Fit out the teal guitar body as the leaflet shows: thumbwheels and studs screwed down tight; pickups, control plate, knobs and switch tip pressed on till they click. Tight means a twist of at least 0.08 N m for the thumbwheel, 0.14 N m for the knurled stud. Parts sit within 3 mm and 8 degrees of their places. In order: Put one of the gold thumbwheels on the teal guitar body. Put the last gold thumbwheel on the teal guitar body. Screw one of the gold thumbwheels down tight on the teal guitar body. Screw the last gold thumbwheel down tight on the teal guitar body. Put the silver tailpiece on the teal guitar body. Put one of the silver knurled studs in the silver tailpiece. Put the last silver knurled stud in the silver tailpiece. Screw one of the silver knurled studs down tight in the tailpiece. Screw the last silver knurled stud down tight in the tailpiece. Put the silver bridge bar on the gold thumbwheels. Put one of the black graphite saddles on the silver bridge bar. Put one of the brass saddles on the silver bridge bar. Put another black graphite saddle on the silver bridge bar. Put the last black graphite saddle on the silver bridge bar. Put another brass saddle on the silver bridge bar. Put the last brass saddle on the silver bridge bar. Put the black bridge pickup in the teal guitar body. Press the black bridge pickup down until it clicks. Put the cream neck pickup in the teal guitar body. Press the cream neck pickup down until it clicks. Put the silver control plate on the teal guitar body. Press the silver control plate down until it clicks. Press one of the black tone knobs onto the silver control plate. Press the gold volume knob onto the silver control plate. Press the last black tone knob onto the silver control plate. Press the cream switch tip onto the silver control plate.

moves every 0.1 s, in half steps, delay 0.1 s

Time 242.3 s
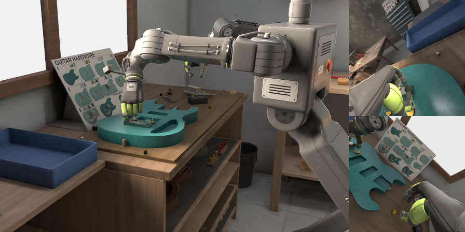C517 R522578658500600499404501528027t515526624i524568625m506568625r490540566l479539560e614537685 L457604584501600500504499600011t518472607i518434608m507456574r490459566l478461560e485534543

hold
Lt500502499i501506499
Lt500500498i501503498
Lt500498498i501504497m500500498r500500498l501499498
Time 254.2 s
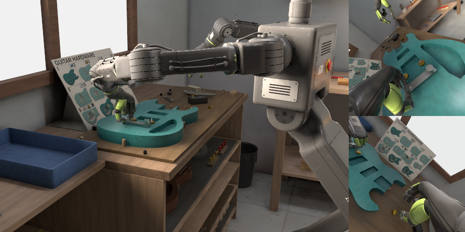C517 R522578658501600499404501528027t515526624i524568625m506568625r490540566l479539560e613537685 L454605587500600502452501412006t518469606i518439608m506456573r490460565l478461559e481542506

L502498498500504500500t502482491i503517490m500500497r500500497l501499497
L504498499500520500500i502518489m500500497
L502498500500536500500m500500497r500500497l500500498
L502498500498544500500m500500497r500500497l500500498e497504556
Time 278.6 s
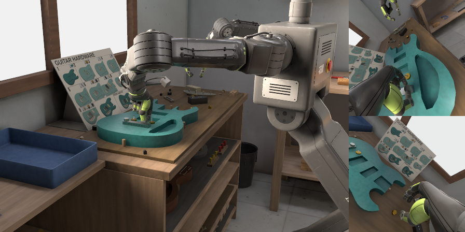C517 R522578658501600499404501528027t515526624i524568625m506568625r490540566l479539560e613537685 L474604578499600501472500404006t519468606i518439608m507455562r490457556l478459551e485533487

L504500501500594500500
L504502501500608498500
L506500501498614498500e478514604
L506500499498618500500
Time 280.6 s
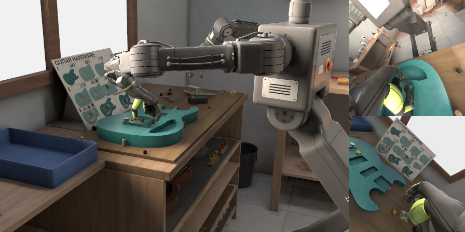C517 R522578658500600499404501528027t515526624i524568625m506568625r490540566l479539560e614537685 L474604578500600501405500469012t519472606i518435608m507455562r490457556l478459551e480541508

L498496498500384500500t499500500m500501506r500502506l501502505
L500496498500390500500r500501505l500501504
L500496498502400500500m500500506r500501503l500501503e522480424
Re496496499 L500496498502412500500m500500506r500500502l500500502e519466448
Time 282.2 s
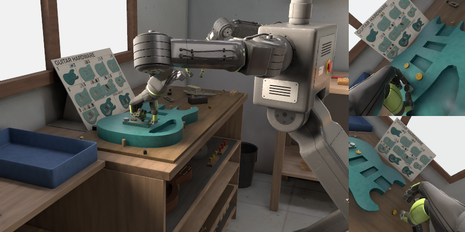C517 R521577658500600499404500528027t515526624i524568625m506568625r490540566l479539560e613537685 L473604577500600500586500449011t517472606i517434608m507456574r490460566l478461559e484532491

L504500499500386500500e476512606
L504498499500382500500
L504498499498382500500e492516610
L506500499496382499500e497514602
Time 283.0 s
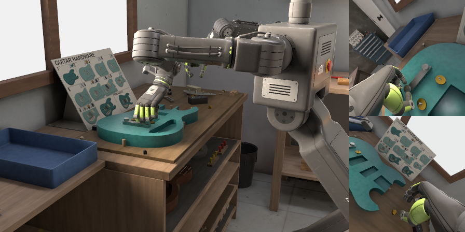C517 R522578658500600499404501528027t515526624i524568625m506568625r490540566l479539560e614536685 L475604577500600500558500581011t517472606i517434608m507456574r490460566l478461559e481531527

hold
hold
hold
Lt500495500i500505500
hold
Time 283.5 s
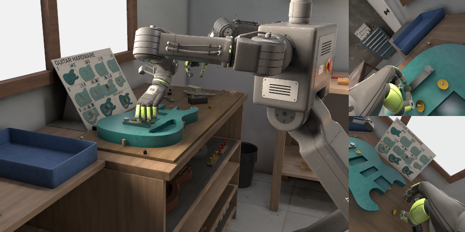C517 R522578658500600499404501528027t515526624i524568625m506568625r490540566l479539560e614536685 L475604577500600500555500584011t517472606i517434608m507456574r490460566l478461559e481531528

Li501505500
Lt500502500
Lt501500499i501503498
Lt501496498i501506497m500500497r500500497l501500498
Lt501492496i501508495
Li501507496m500500497r500500497l501500497
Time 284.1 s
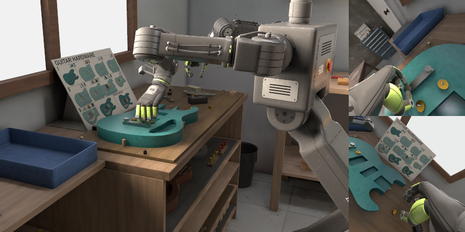C517 R522578658500600499404501528027t515526624i524568625m506568625r490540566l479539560e614536685 L475604577500600500555500583006t518469606i518439608m507456572r490460565l479461558e481531528

L500498498502510500500t500491496i501509496m500500497r500500497
L500498498502532500500t501492497m500500497r500500497l500500498
L498498498500558500500m500500497r500500497l500500498e498478471
L498498498500588500500i502509496m500500497r500500497l500500498
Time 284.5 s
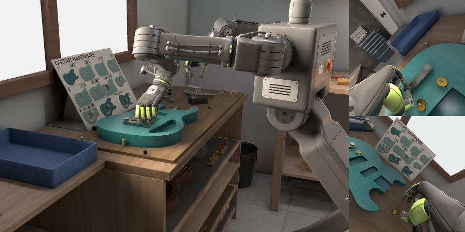C517 R522578658500600499404501528027t515526624i524568625m506568625r490540566l479539560e614537685 L475604577500600500568500573005t518468606i518439608m507456569r490460561l479461556e481529525

L496498497500608500500e499472431
L496498497500616500500t500492496m500500497r500499497l500499498
L496498499500616500500e507484400
L498498500500616500500
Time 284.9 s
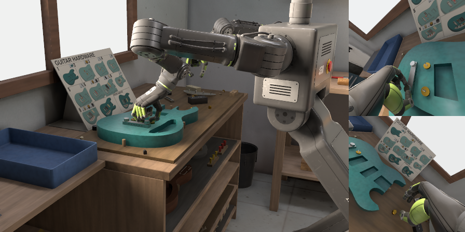C517 R522578658500600499404501528027t515526624i524568625m506568625r490540566l479539560e613537685 L474604576500600500600500502005t518468607i519439608m507456565r490460558l479460553e481524507

L498498500502614500500m500499498r499499499l500499498e521492398
L498498500502606500500
L500500500500598500500
L500498500500574500500r500498499e514478474
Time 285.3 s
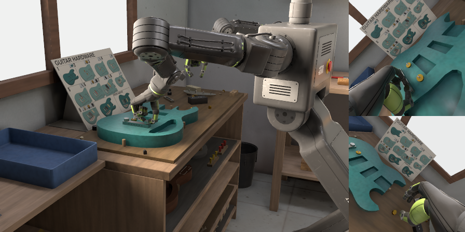C517 R522578658500600499404501528027t515526624i524568625m506568625r490540566l479539560e613537685 L474604577499600500570500428006t518468606i519439608m507455563r490459557l478459551e485522489

L500498500502548498500
L500498500502536498500
L502498500500534500500
L502498500500534500500
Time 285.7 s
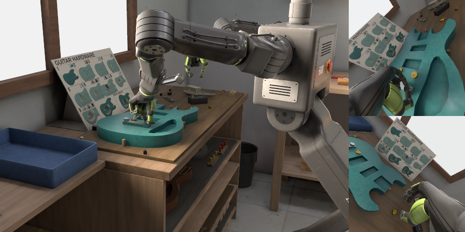C517 R522578658501600499404501528027t515526624i524568625m506568625r490540566l479539560e613537685 L474604577500600501538501408006t518468606i519439608m507455563r490457556l478459551e487517490

L500498500500534500500e499476520
L500498500500536502500e498504502
L500498500500538502500e494544483
L500498500500542500500
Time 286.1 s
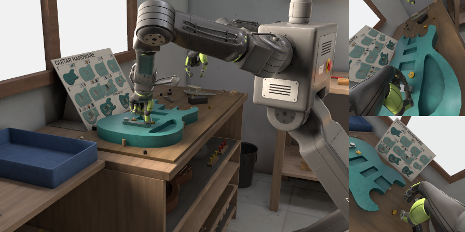C517 R522578658500600499404501528027t515526624i524568625m506568625r490540566l479539560e613537685 L474604577499600500513500401006t518468607i519439608m507455563r490457556l478459551e486517490

L502498500500542498500e495568475
L502498500500542500500e496564483
L502498500502544500500
L502498500500560500500e490558515
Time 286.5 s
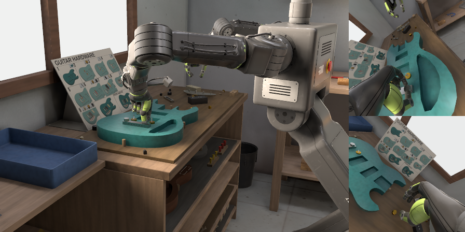C517 R522578658501600499404501528027t515526624i524568625m506568625r490540566l479539560e613537685 L474604578500600500482500402006t518468607i519439608m507455563r490457556l478459551e485530487

L502498500500582500500
L504498501500598500500
L504498501500608500500
L504498501500614500500e480514606
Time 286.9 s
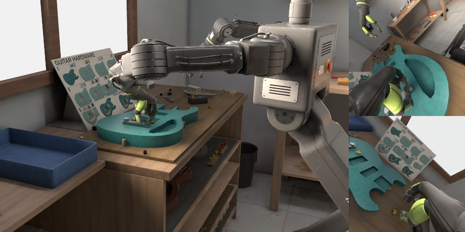C517 R522578658501600499404501528027t515526624i524568625m506568625r490540566l479539560e613537685 L474604578499600501428500431006t518468607i519439608m507455563r490457556l478459551e481539499

L504498499500618500500
L504498499500610500500e495500602
L504498499498586500500e499490585
L504498499498558502500
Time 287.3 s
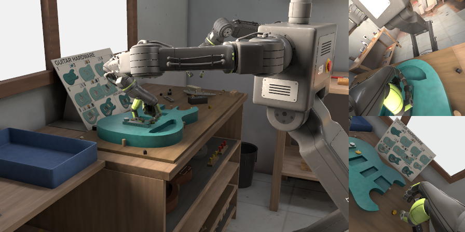C517 R521578658501600499404501528027t515526624i524568625m506568625r490540566l479539560e613537685 L474604578501600502400501505006t518468606i519439608m507455563r490457556l478459551e480539519

L502498498498530502500
hold
L502498498
hold
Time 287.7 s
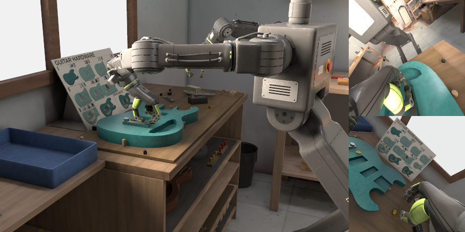C517 R522578658500600499404501528027t515526624i524568625m506568625r490540566l479539560e614537685 L475604578501600502403501524006t518468606i519439608m507455563r490457556l478459551e480539522

Lt500495497i501506497
L502498498500496502500t500499500i500501500
L502498498500486502500t500502500i500498500
L502498498498466500500t500504500i500496500
L500498498498442500500t500504500i500496500e500500456
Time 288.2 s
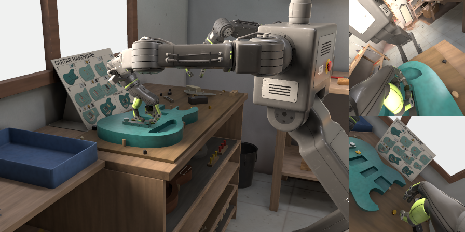C517 R522578658500600499404501528027t515526624i524568625m506568625r490540566l479539560e614537685 L475604578500600502401500516007t518469607i519438609m507455563r490457556l478459551e480539519

L498500498500412502500
L497498496500392502500i500498500m500500501r500500501l500500501e505492404
L499498496502384500500t499499500i499499500m500501505r500502504l500501503
L498496498502386500500i499500499m500500506r500501503e519486400
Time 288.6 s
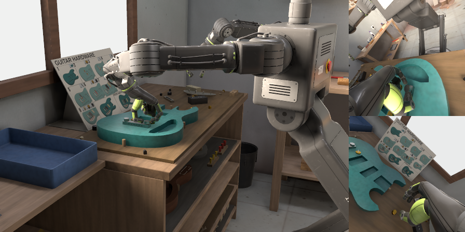C517 R522578658501600499404501528027t515526624i524568625m506568625r490540566l479539560e614537685 L474604578500600500413500451013t518473607i519434609m507455563r490457556l478459551e481538501

L498496498502394500500m500500506r500502506l501502506
Re498498502 L498498498502404500500m499500506l500500504e520470436
L500498498502420500500r500500504l500500503
L500496498502436502500m500501504r500500502l500500502e511464477
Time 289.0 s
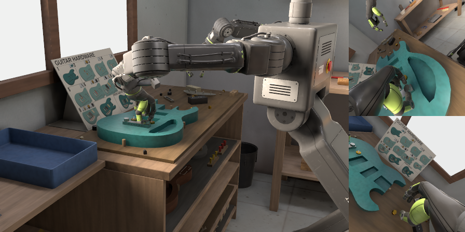C517 R522578658501600499404501528027t515526624i524568625m506568625r490540566l479539560e614537685 L473604578500600500470501405011t518472607i518435608m506456571r490460563l478460557e485532487

L502498498500444502500m500500502r500500502l501501502
L502498498500446500500r500500502l501501502
L504498499500448500500r500500502e506494489
L504498499500446500500e504520484
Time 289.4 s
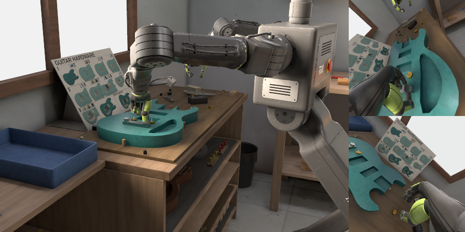C517 R522578658501600499404501528027t515526624i524568625m506568625r490540566l479539560e613537685 L473604577500600500512500401011t517471607i518434608m506456574r490459565l479461559e487526484

L500498498500444500500
L498496500500444500500
L500498500500438500500
L502498498500424502500
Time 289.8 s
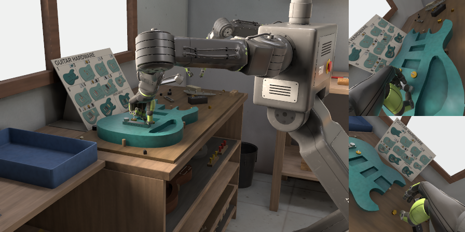C517 R522578658500600499404501528027t515526624i524568625m506568625r490540566l479539560e613537685 L473604577500600500551500414011t517471607i518434608m506456574r490459566l479461560e486531484

L502498498500412502500e481516550
L502496498502400500500
L502496498500390500500e473510595
L502498498498384500500
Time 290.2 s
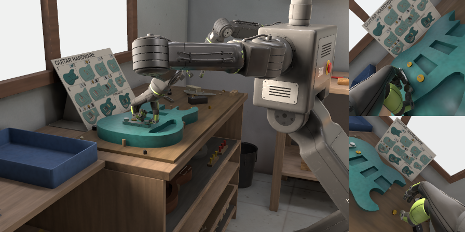C517 R522578658501600499404501528027t515526624i524568625m506568625r490540566l479539560e613537685 L474604576500600501594500465011t517471607i518434608m506456574r490459566l479461560e482534497

L502500500498382502500e483514615
L504502499498382500500
Re500500502 L506498499498384500500e501490601
L508500497496400497500e505464585
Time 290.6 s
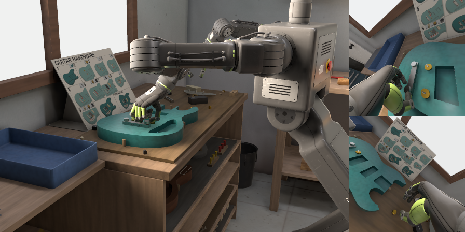C517 R522578658501600499404501528027t515526624i524568625m506568625r490540566l479539560e614536685 L474604577500600501587499549011t517472607i518434608m506456574r490459566l479461560e480536519

Re498508500 L504496499498426500500e508458564
L502496498498456500500
hold
hold
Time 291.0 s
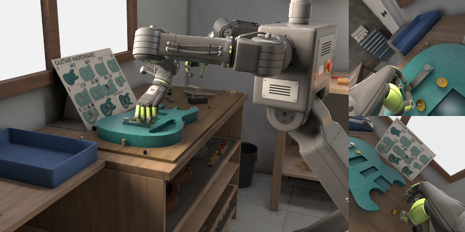C517 R522578658501600499404501529027t515526624i524568625m506568625r490540566l479539560e613537685 L475604577500600500555500583011t517472607i518434608m506456574r490459566l479461560e481531528

hold
L500498498500500500500
hold
Lt500495500i500505500
hold
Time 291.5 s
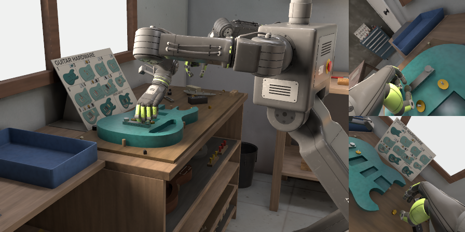C517 R522578658500600499404501528027t515526624i524568625m506568625r490540566l479539560e613537685 L475604577500600500555500583010t517471607i518435608m506456574r490459566l479461560e481531528

Li500505500
Lt500502500i501505500
L500500498500506500500t500500499i500502499
L500500498500528500500t501496497i501505497m500500498r500500498l500499498e499486490
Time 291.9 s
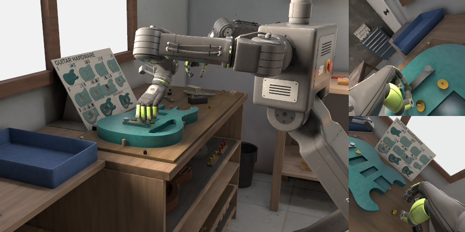C517 R522578658500600499404501528027t515526624i524568625m506568625r490540566l479539560e613537685 L474604576500600500557500582007t517470607i518439609m506456574r490459566l479461560e481531528

L500500498502556500500t501492496i501507496m500500497r500500497l501500497
L498498498502586500500m500500497
L496498497500608500500m500500497r500500497l501500497e497476429
L496498497500616500500i501507496m500500497r500500497
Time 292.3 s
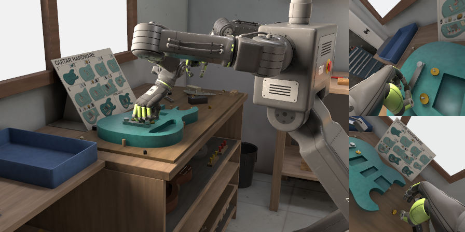C517 R522578658500600499404501528027t515526624i524568625m506568625r490540566l479539560e613537685 L474604576500600500593500536005t518469606i518439608m506456571r490459563l479461556e481527518

L496498499500616500500m500500497l500500498e507480402
L498498500500616500500m500500497r500500497l500500498
L498498500500614500500m500500497l500500498e520492396
L498498500502606500500
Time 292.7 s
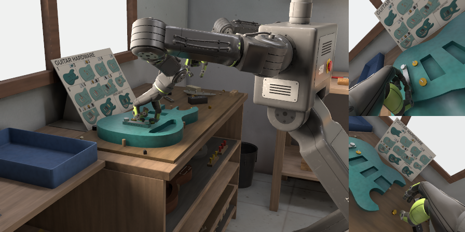C517 R522578658500600499404501528027t515526624i524568625m506568625r490540566l479539560e613537685 L474604577500600499588500453005t518468606i518439608m506456567r490460559l479461554e483524496

L500498500502598498500m500500497r500499497l500499498e522482440
L500498500502576498500
L500498500502552500500
L500498500500538500500t499494497m500499498r499499499l500499499
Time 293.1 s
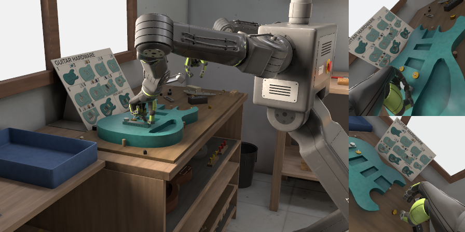C517 R522578658501600499404501528027t515526624i524568625m506568625r490540566l479539560e613537685 L474604577500600501548501412005t519468606i518439608m506456564r490459557l479460552e486520488

L502498500500534500500
L502498500500534500500
L500498498500534500500i502508496r500498499l500499500e501472520
L498498500500534502500e497502504
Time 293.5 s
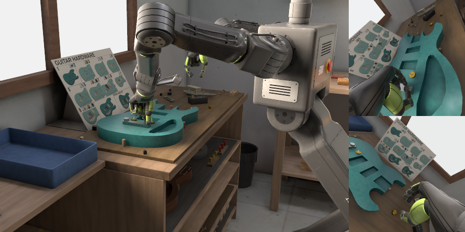C517 R522578658500600499404501528027t515526624i524568625m506568625r490540566l479539560e613537685 L474604577500600500524500403006t518468606i518439608m506455562r490458556l478459551e487514492

L500498500500538502500
L500498500500542500500e493566475
L502498500500542500500e496572471
L502498500502542500500
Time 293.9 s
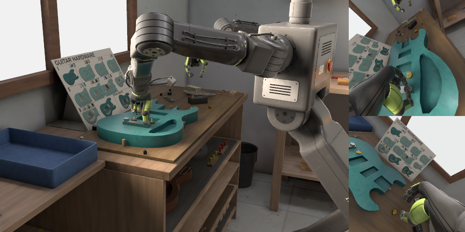C517 R522578657501600499404501528027t515526624i524568625m506568625r490540566l479539560e613537685 L474604577499600500495500400006t518468606i519439608m506455562r490457556l478458551e486524487

L502498500500544500500e494554499
L502498500500558500500e491564511
L502498500500578500500
L502498500500596500500
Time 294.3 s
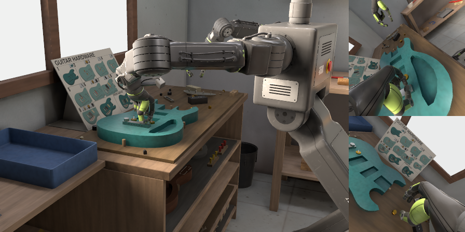C517 R522578658500600499404501528027t515526624i524568625m506568625r490540566l479539560e613537685 L474604578499600501452500412006t518468606i519439608m506455562r490457556l478458551e484536490

L504498501500608500500
L504498501500614500500e481514602
L504498499500618500500
L506498499500612500500e495500602
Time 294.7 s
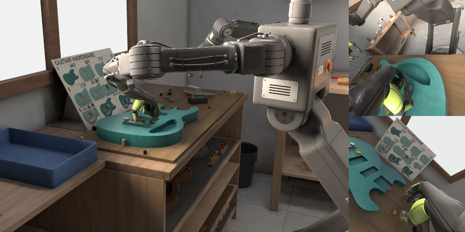C517 R522578658501600499404501528027t515526624i524568625m506568625r490540566l479539560e613537685 L474604578500600502403500476006t518468606i519439608m506455562r490457556l478458551e480540510

L504498499498588500500
L504498499498562502500e503488557
L502498498498532502500
L502498498
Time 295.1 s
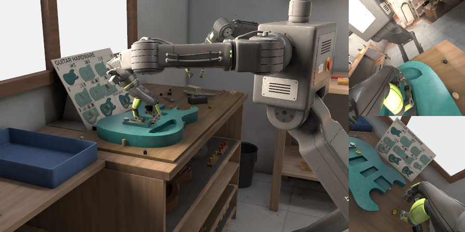C517 R522578658500600499404501528027t515526624i524568625m506568625r490540566l479539560e614536685 L475604578501600502403501523006t518468607i519439608m506455562r490457556l478458551e480538522

hold
hold
L502498498498498502500t500496498i500505497
L502498498500490502500t500499499i500501499
L502498498500472502500t500502500i500498500
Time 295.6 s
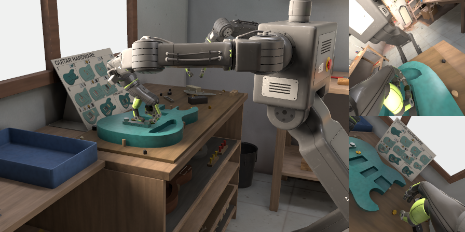C517 R522578658500600499404501528027t515526624i524568625m506568625r490540566l479539560e614536685 L475604578501600502402501521006t518469607i518439607m506455562r490457556l478458551e480538521

L500498498498450502500t500504500i500496500
L500500498498422502500t500504501e500496437
L499500496500396502500t500502500
L497498496502384502500i500498501m500500501
